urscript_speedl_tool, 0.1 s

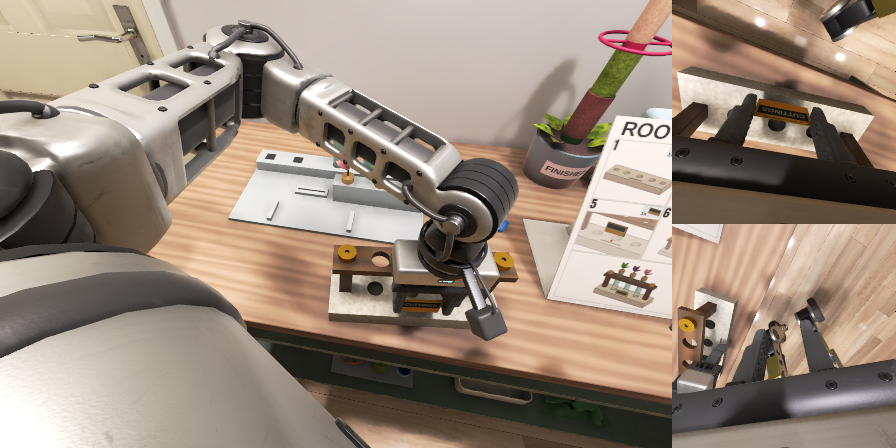R 319 252 86, 0 100 0, 51 0 -86, 36. L 124 401 195, 0 100 0, -100 0 5, 59. Base. Head 40 49. Camera 483, 0 76 66, 100 0 0

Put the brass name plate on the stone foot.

speedl(in_tool([0.000, 0.000, 0.000, 0.00, 0.00, 0.00]), a=5) # right
rq_move(171) # right
speedl(in_tool([-0.036, 0.003, 0.038, 0.00, 0.02, 0.04]), a=5) # left
rq_move(122) # left
set_base([0.000, 0.000, 0.00])
set_head([0.00, 0.00])
